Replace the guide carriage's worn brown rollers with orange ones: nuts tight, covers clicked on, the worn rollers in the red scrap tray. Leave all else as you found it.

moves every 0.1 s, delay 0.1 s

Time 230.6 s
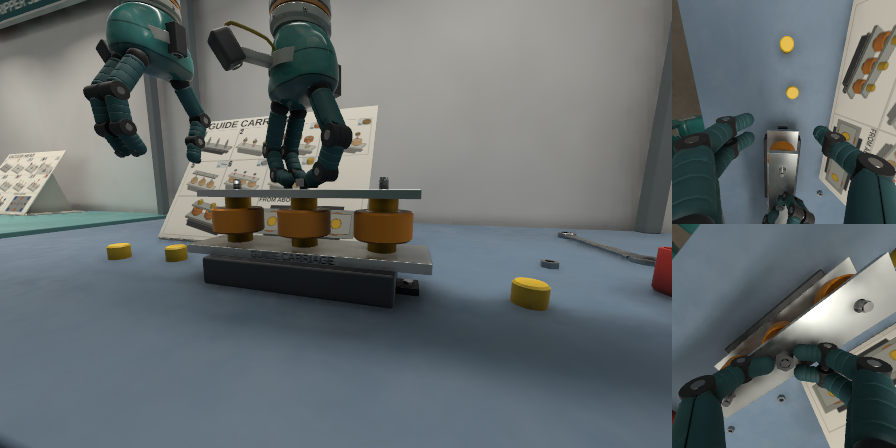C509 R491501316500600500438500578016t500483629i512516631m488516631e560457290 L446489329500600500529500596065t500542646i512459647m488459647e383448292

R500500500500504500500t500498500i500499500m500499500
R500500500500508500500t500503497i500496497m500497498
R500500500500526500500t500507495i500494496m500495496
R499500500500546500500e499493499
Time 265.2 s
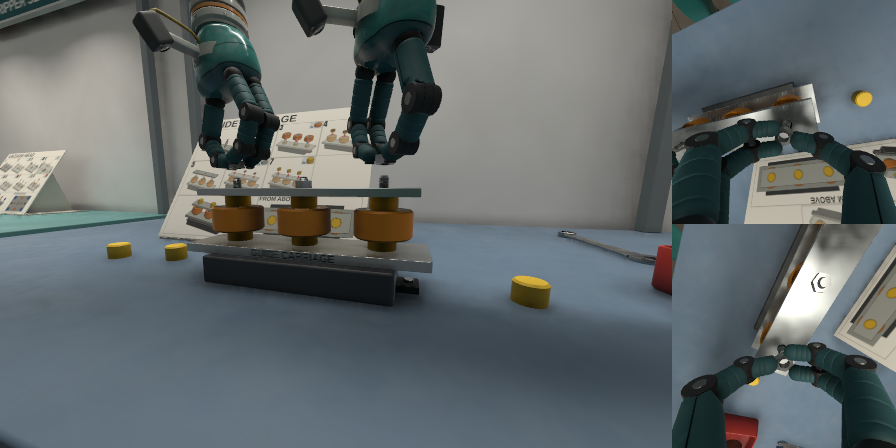C509 R511495310498600509476490597008t500485629i512508631m488512631e583452284 L471496322510599489419514558008t500515629i512488631m488491632e395446303

R500505500 L500505500
R500505500 L500505500
R500506500 L500506500
R500506500 L500506500
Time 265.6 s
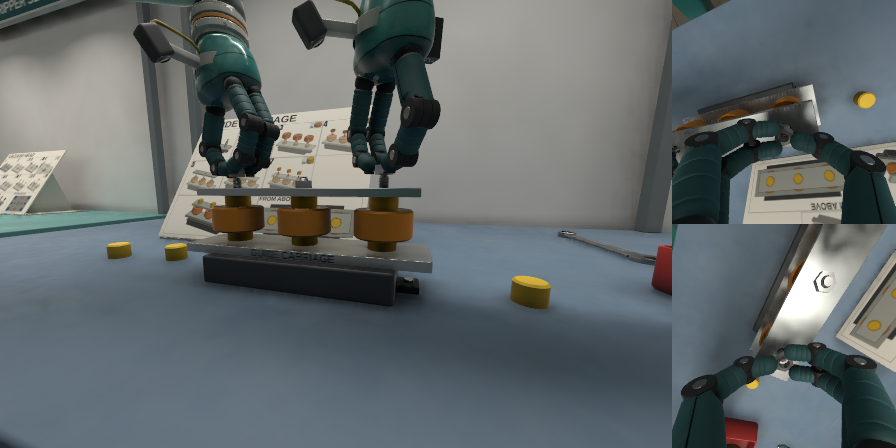C509 R511498310498600509476490597008t500485629i512508631m488512631e583453284 L471499322510599490419514557008t500515629i512488631m488491632e395447303

R500506500 L500506500
R500504500 L500504500
R500500500 L500500500
hold
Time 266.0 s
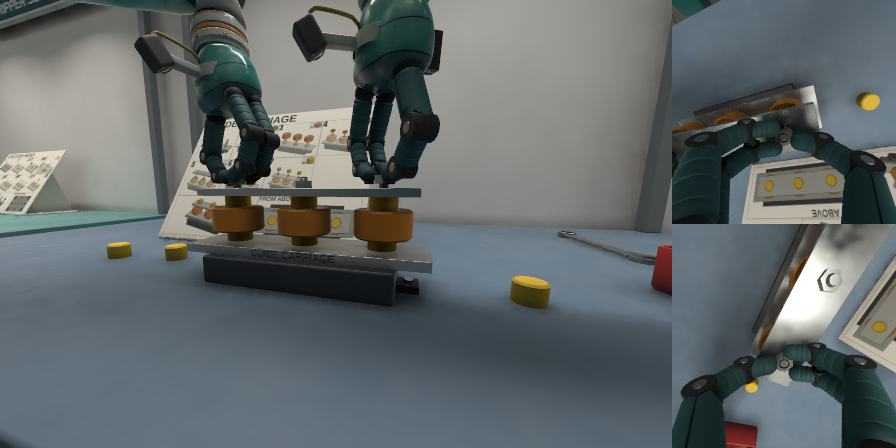C509 R511500310498600509476490597008t500485629i512508631m488512630e583455285 L471501322510599490419514558008t500515629i512488631m488491631e395447303

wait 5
L500501501
L499501502500500499500
L500500500500500500500
Li500503498m500502498
hold
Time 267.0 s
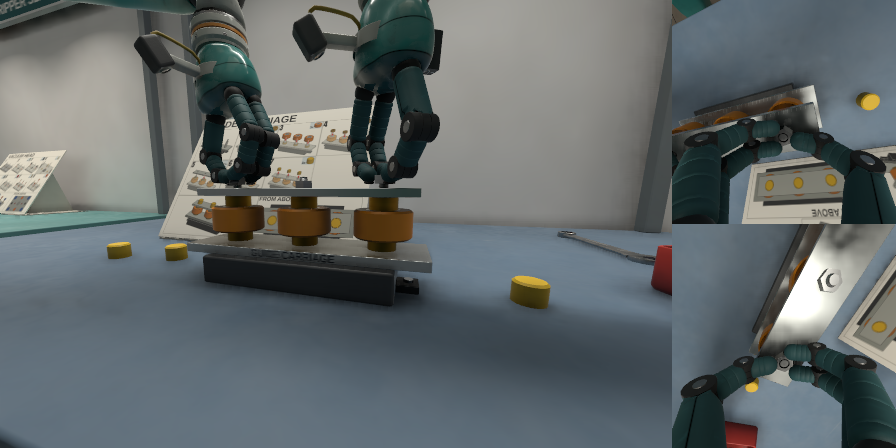C509 R511500310498600509476490597008t500485629i512508631m488512630e583455285 L471501322510599490419514558008t500515629i512488631m488491632e395447303

hold
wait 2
R500500500500522500500 L500500500500524500500m500502499
R500500500500545500500 L500500500500548500500
R500501501500553500500 L500500500500555500500
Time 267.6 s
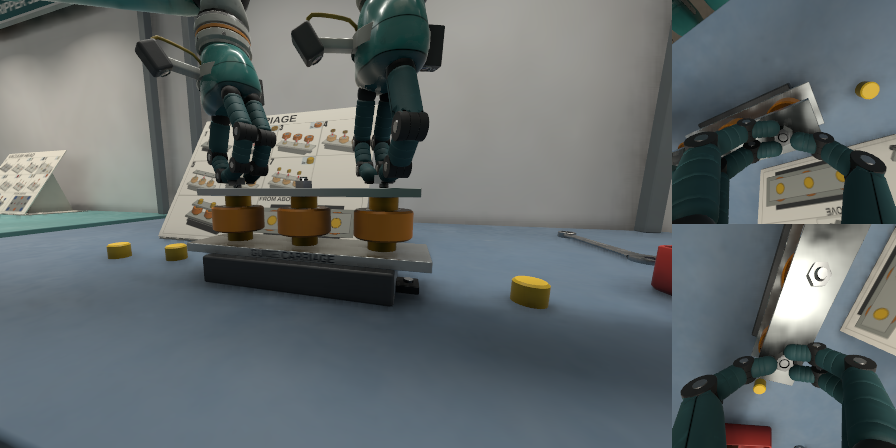C509 R511500310499600510489490599008t500485629i512508631m488512630e583454285 L471501322508599488428514568008t500515629i512488630m488491631e396448304

R500501501500554500500t500503499i500498499 L499500499500556500500e512502509
R500500500500553500500 L499500499501556500500t500497499i500504498m500503499
R500500500501553500500e492491500 L498500500501557500500
R500500500501554500500 L498501500501557500500
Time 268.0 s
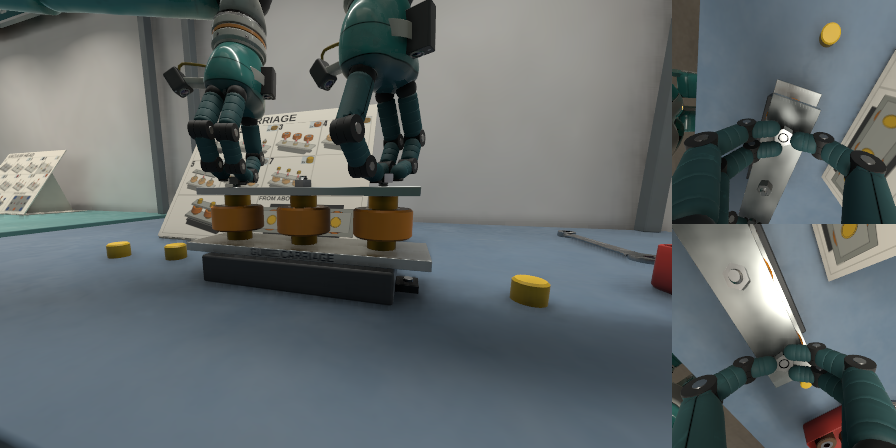C509 R511499310507600506571491570008t500485629i512508631m488512630e579451285 L471500322496599486514514598008t500515629i512488630m488491631e401449308

R500500500500554500500 L498501500501556501500
R500501500500553500500 L497501500501556501500i500503499e505500503
R500501500500553500500 L497501501500556500500
R500500500500553500500 L497501501500556500500
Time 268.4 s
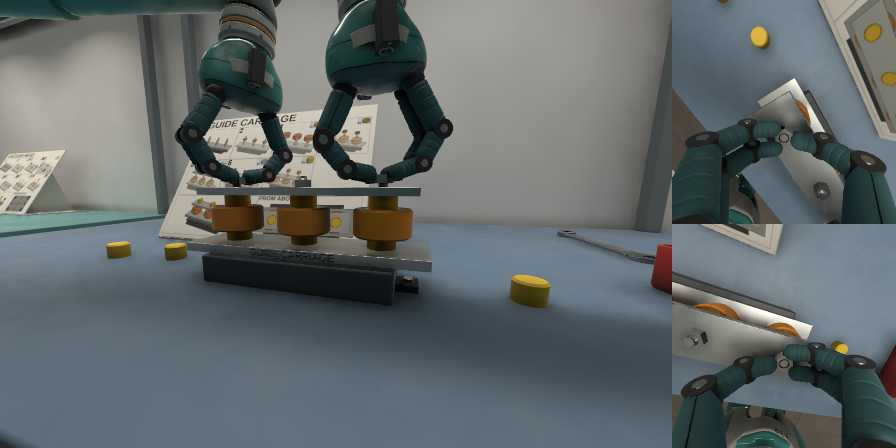C509 R511500310509600500600491497008t500485629i512508631m488512630e576448285 L471501321487599495583514554008t500515630i512489630m488492631e405451311

R500500500500553500500e501492497 L497501501501557500500
R500501500501553500500 L497501502501556500500
R500501500501554499500 L497501502501556500500e491502495
R500501500500554500500 L497501502501556500500
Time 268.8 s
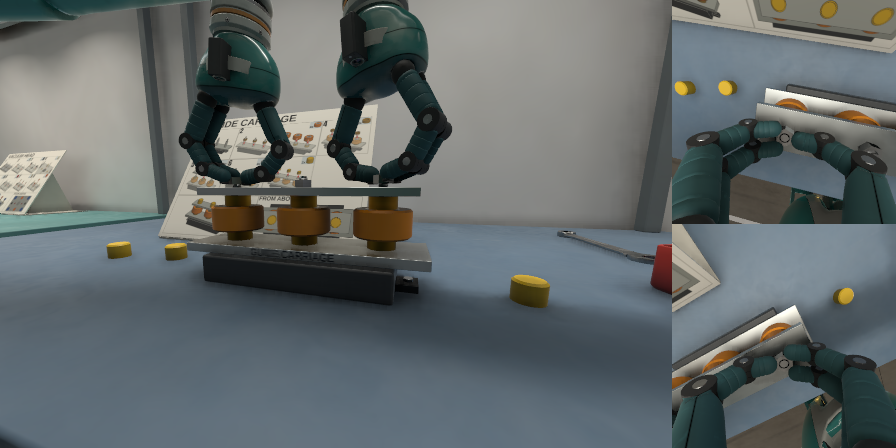C509 R512500310506600493567491426008t500485629i512508631m488511630e576445284 L470501322488599506595513473008t500516630i512490630m488492631e404452311

R500501500500553500500 L498501503500556500500
R500501500500553500500 L498501503500556501500e487502492
R500501500500554500500 L498501503501556500500
R500501500500554500500e508487492 L498501502501557500500
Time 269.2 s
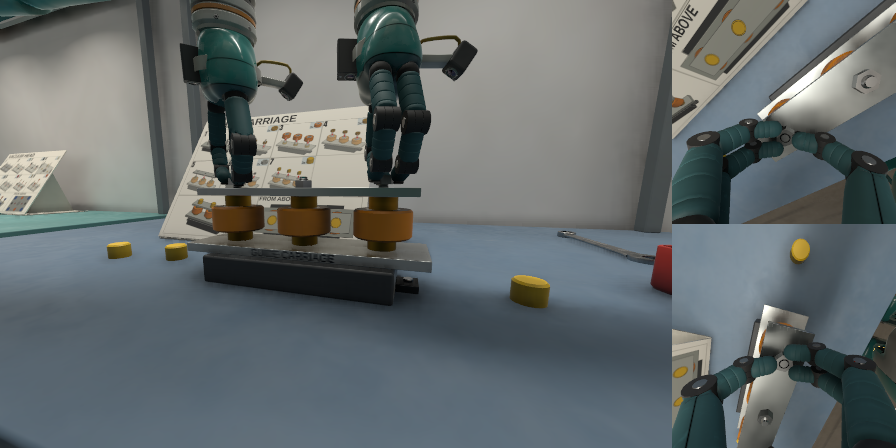C509 R512500310500600491503491400008t500485629i512508631m488511630e579442283 L470501322495599513552513415008t500516630i512490630m488493631e399453308

R500501500500553499500 L498501503501557500500
R500501500500553499500 L499501503500556500500
R500501500500554500500 L499501502500556500500
R500501500500553500500 L499501502500556500500e490503493
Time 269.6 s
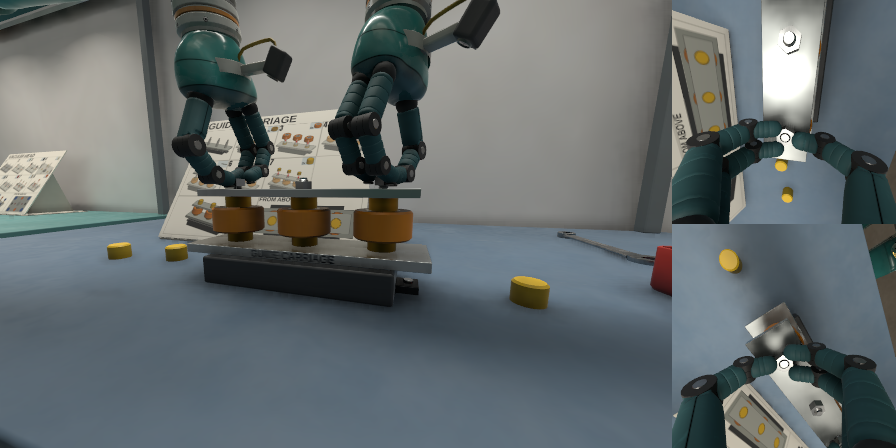C509 R511500310492600494423490437008t500485629i512508631m488512630e581437279 L471501322508599511460514409008t500516630i512489630m488493631e394455305

R500501500500550499500 L499500502501552500500
R500501500500531499500 L499500502501533500500
R500501500500511500500 L499501502500512500500
Lt500495497i500502499m500501499
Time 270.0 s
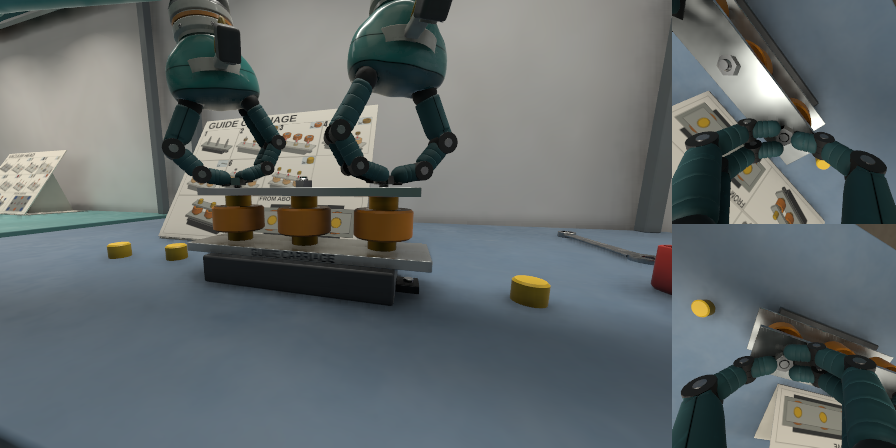C509 R511500310491600499401491489008t500485629i512508631m488512630e582431276 L471501322514599505415514449008t500515630i512488630m488493631e391457303

hold
R501501500500500499500m500497499 L499500502499499501500t500497498
R501501500500498495500t500501500i500499500m500499500 L499501501497497507500t500499500i500501500m500501500
R502502501501496491500t500499500i500501500m500501500 L499501500495496513500t500501500i500499500m500499500
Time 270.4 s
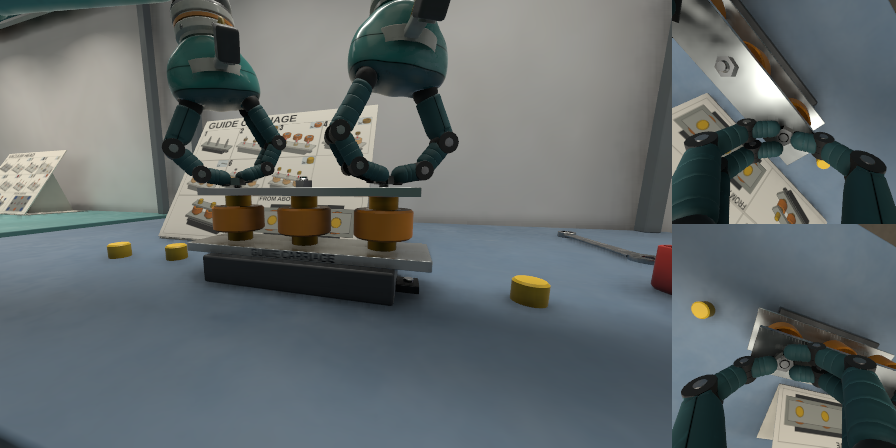C509 R511500310491600500401491490008t500485629i512508631m488512630e582431276 L471501322513599504415513449008t500515630i512488630m488492631e392457303

R502502501501496492500t500497500i500502500m500502500 L499502500496496510500t500503500i500498500m500498500
R502502501500492496500t500496500i500503500m500503500 L499502500499492504500t500504500i500497500m500497500
R501502501500473499500t500495500i500504500m500504500 L500501499500473501500t500505500i500496500m500496500
R500501501500453500500t500497500i500510499m500505500 L500501500500453500500t500503500i500495500m500490499e499494498
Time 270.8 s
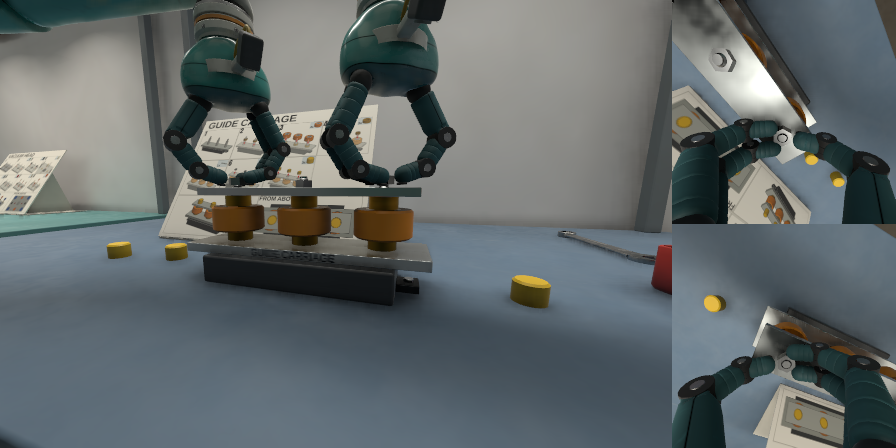C509 R512500310500600500403500477014t500482629i512511631m488515630e578430277 L470501322500600500421500439014t500518630i512485630m488489631e398457308

R500500501500444500500t500499500i500510499m500505500 L501500500499444499500t500501500i500495500m500489499
R500500500499444500500i500506499m500502500e505511504 L501499500499443499500i500498500m500494500
R499500500499443500500i500501500 L501500500500443500500m500498500
R499500501500443500500m500499500 L501500500500443500500m500501500
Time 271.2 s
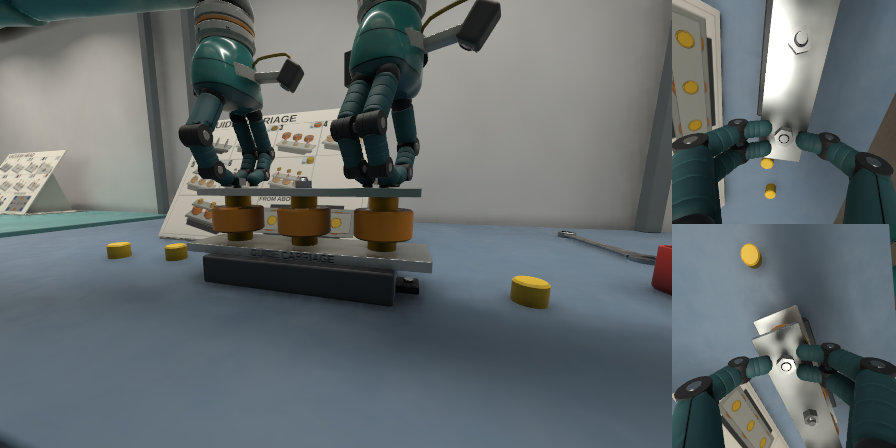C509 R512500310500600500451500413023t500480629i512520630m488520631e580435279 L471501322500600500492500400022t500520630i512481630m488480631e398455308

R500500501500443501500 L501500500499443499500e499492497
R500500500499443500500 L500500500499443499500
R499500500500443500500 L500500500500443500500
R499500500500443500500e501509503 L500500500500443500500
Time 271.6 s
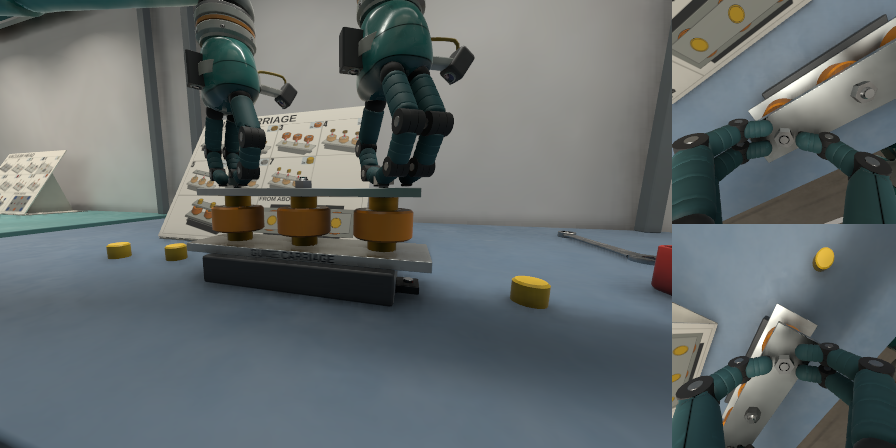C509 R512500310500600500524500403022t500480629i512519631m488519630e581441281 L471501322501600500562499422022t500520630i512481630m488481631e398453307

R500500500500443500500 L501500501499443500500
R499500500500442500500 L500500501499442500500
R499500500500443500500 L500500501500443500500e499494498
R499500500499443500500 L500500500500443500500
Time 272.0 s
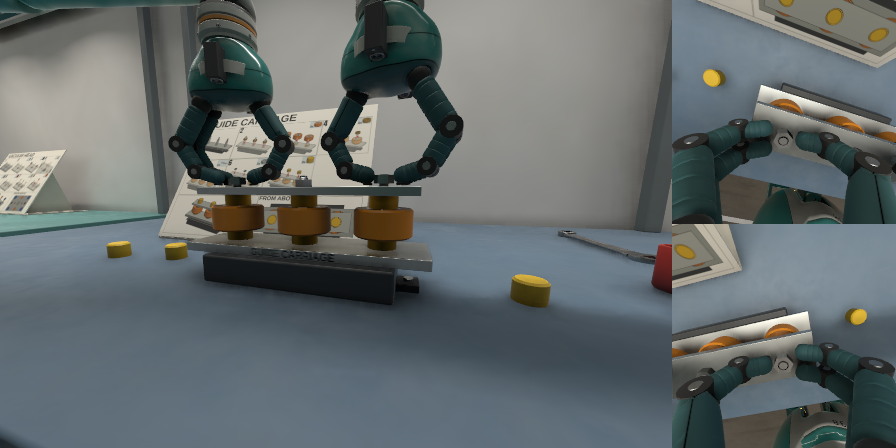C509 R512500310500600500594500465021t500480629i512519631m488519630e581445283 L471501322500600500600500508022t500520630i512481630m488481631e398452307

R500500500499443500500 L500500500499443500500
R500501499500443500500 L500501500499442500500
R500500499500443500500e500506502 L500500501500443500500e500494498
R500500500500443500500 L499500501500444500500
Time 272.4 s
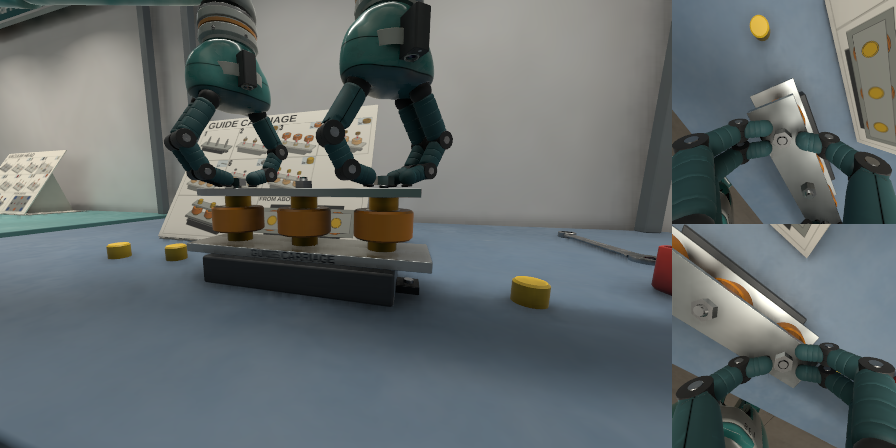C509 R512501310500600500588500548021t500480629i512519631m488519630e581450284 L471502322500600500559500581022t500520630i512481630m488481631e398450306

R499500500499442500500 L499499500500443499500
R500501500499443500500 L499500500499442499500
R500500500500443500500 L499500500499443500500e500495498
R500500499500443500500 L500500500499443500500
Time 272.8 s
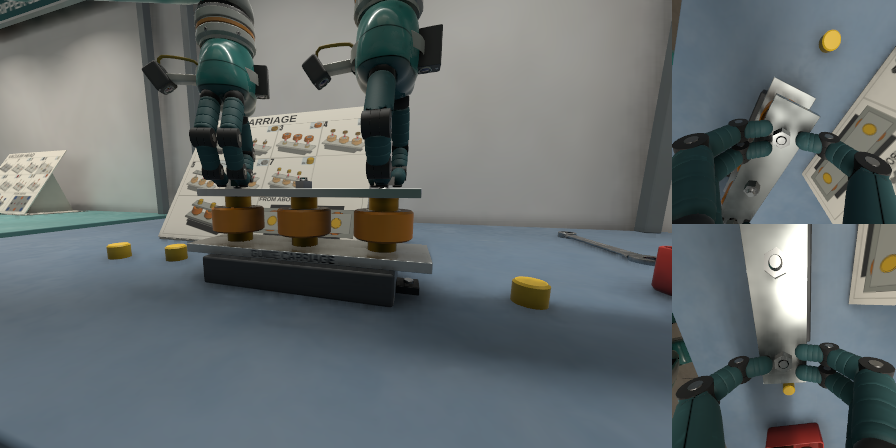C509 R512501310500600500521500598021t500480629i512519631m488519630e581454285 L470502322501600500477501597022t500520630i512481630m488481631e397449305

R501499499500443500500e500505501 L500500499500443500500
R501500500500447500500 L499500499500447500500
R500500500500466500500 L500500500500466500500
hold
